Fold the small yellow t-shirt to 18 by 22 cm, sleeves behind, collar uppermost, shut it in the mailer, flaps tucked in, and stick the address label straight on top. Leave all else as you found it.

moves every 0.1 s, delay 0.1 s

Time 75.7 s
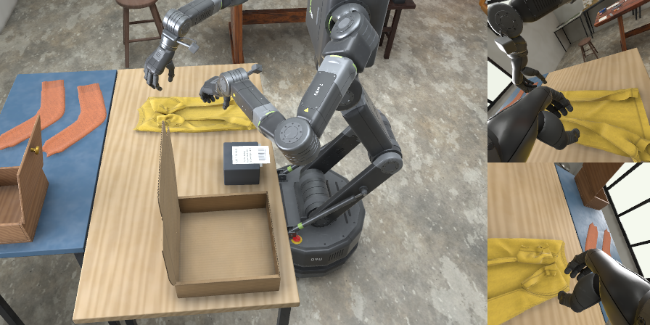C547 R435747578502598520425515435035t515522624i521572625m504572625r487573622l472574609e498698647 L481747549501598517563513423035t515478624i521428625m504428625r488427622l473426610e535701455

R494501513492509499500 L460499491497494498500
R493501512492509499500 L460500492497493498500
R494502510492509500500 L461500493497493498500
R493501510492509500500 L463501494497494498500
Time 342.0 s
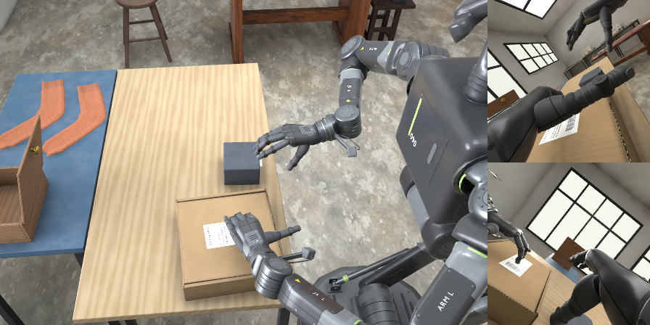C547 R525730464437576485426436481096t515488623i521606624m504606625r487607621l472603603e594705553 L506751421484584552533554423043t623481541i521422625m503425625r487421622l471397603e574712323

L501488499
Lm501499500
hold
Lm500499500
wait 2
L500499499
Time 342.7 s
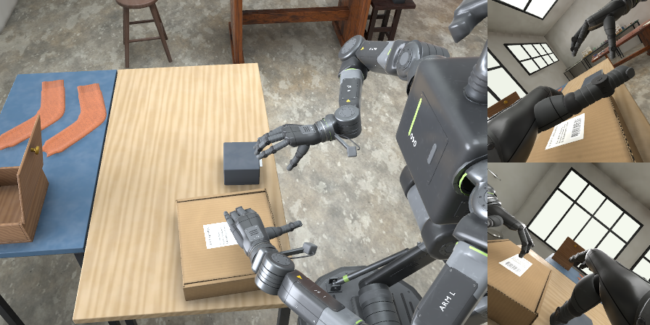C547 R525730464437577485426436481096t515488623i521606624m504606625r487607621l472603603e594705553 L506748420484584552533554423044t623481541i521423625m504422625r487421622l471397603e573710322

L499500499
hold
hold
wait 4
L501496498500498500500t494509522i500482500m500482500r500483500l501506503
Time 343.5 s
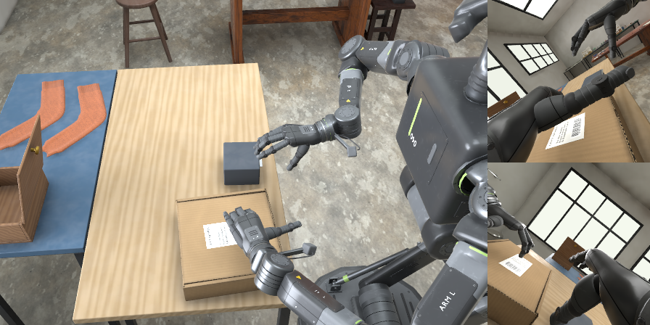C547 R525730464437577485426436481096t515488623i521606624m504606625r487607621l472603603e594705553 L506748420484584552533554423044t623481541i521423625m504422625r487421622l471397603e573711322

L502493496500497501500t475520550i500476500m500477500r500480500l501502501
L504489495500496501500t448526565i500478499m500476500r500480499l501497498
L505487493500494500500t421522557i500490499r500489499
L506484491500492500500t417511533i500495499r500492499
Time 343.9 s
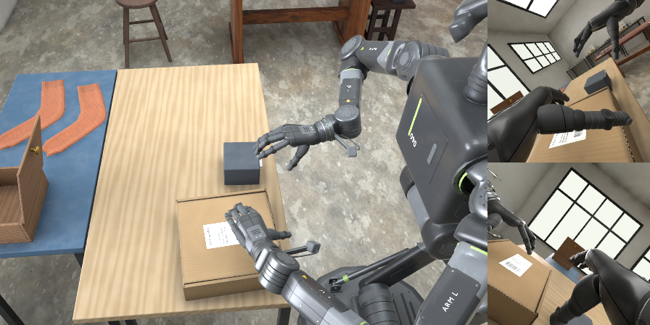C547 R525730464437576485426436481096t515488623i521606624m504606625r487607621l472603603e594705553 L507744418480584551537554425096t572509611i521397625m504395626r487398622l471399604e574706318

L507483489500491501500r500495500e502473481
L508485490500492501500e505481485
L508487494500494500500t493500500e511498491
L507489497501495500500t498500500e522524500
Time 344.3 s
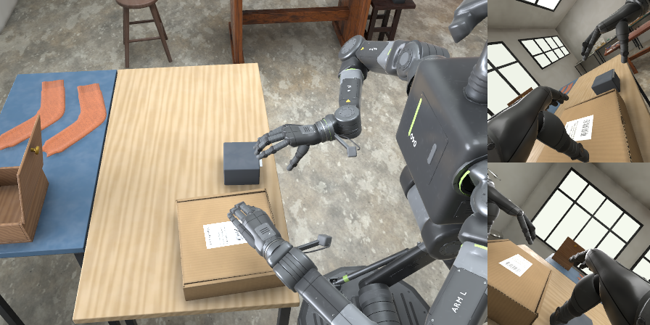C547 R525730464437576485426436481096t515488623i521606624m504606625r487607621l472603603e594705553 L509738415474584548545555429096t516513623i521396625m504394626r487393622l473399604e576699312

L507489494501493501500e534545508
L508490489500491501500e543556516
L509490485499489501500e545555523
L510489484500488501500e546552531
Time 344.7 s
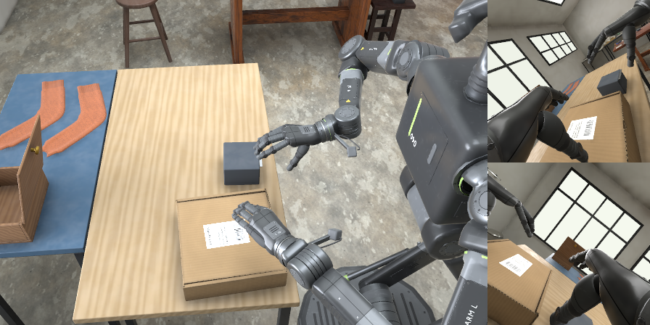C547 R525730464438577485426436481096t515488623i521606624m504606625r487607621l472603603e594705553 L512734411468583545552555435096t515512623i521396625m504394626r487393622l473399604e592719317

L511490483500487501500e543545535
L512490483500487501500e540538537
L513490483499487501500e537532537
L514490483499487501500e534526536
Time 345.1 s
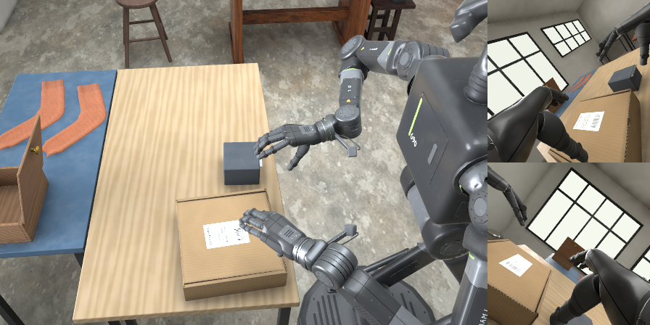C547 R525730464437576485426436481096t515488623i521606624m504606625r487607621l472603603e594705553 L517730403459583538562556446096t515512623i521396625m504394626r487393622l473399604e609735331

L515491483500487501500e532521535
L515492483500488501500e531516533
L515493483500488501500e530512532
L515494484500488501500e528509531
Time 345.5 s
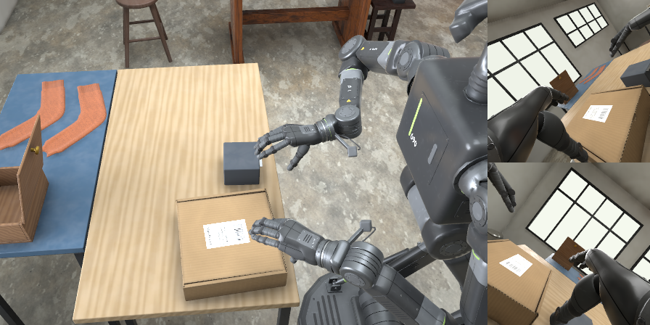C547 R525730464437576485426435481096t515488623i521606624m504606625r487607621l472603603e594705553 L523727396452582530571557458096t515512623i521396625m504394626r487393622l473399604e623742344

L514495485500489501500e527508533
L512497486500491500500e523505532
L508499489500493500500e517502522
L504501493e510501510
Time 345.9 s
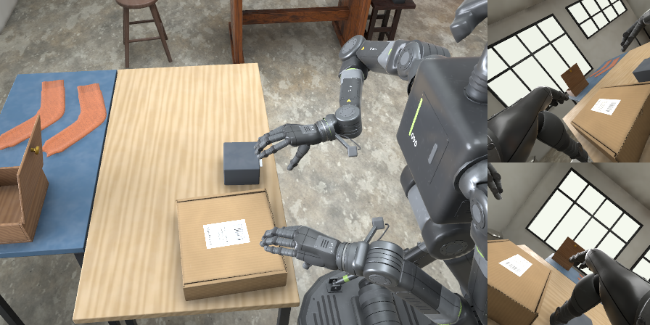C547 R525730465437576485426435481096t515488623i521606624m504606625r487607621l472603603e594705553 L528726390447582523575557468096t515512623i521396625m504394626r487393622l473399604e633745356

Le504500503
L499500498
L498500499500500500500
hold
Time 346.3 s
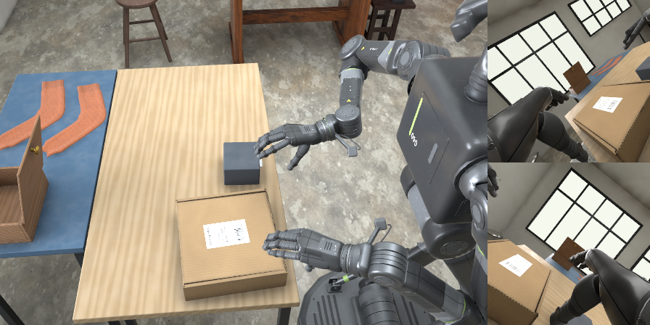C547 R525730464437576485426435481096t515488623i521606624m504606625r487607621l472603603e594705553 L529726389447582522576558469096t515512623i521396625m504394626r487393622l473399604e634744356

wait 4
L498500499
hold
hold
hold
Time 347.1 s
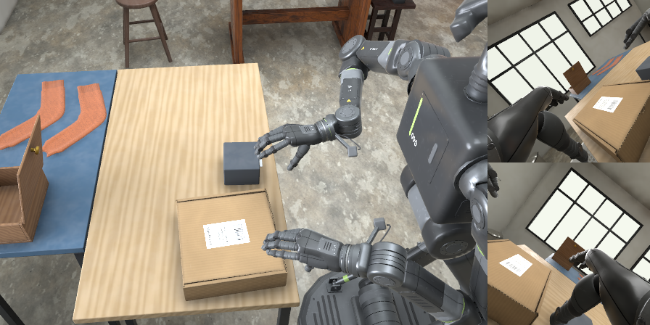C547 R525730464437576485426436481096t515488623i521606624m504606625r487607621l472603603e594705553 L528726389447582522575558469096t515512623i521396625m504394626r487393622l473399604e633745356

hold
hold
hold
hold
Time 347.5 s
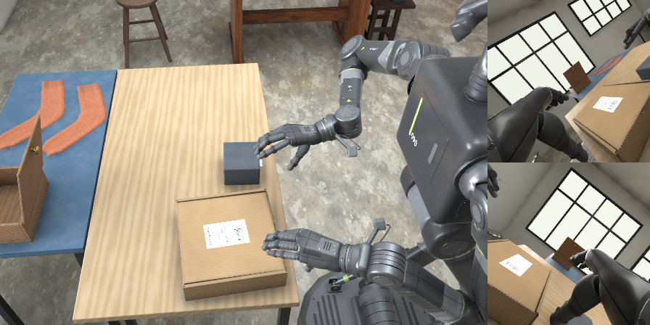C547 R525730464437576485426436481096t515488623i521606624m504606625r487607621l472603603e594705553 L528726389447582522575558469096t515512623i521396625m504394626r487393622l473399604e633745356

hold
hold
hold
hold
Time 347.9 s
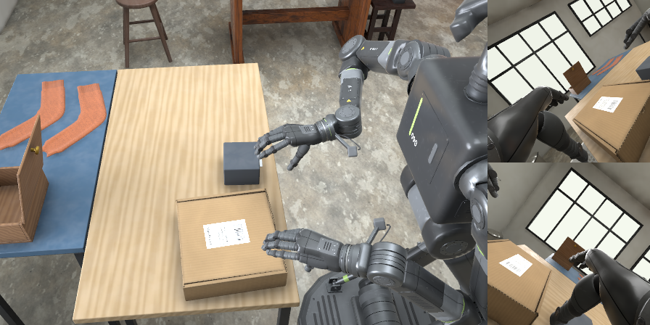C547 R525730464437576485426436481096t515488623i521606624m504606625r487607621l472603603e594705553 L528726389447582522575558469096t515512623i521396625m504394626r487393622l473399604e633745356

done
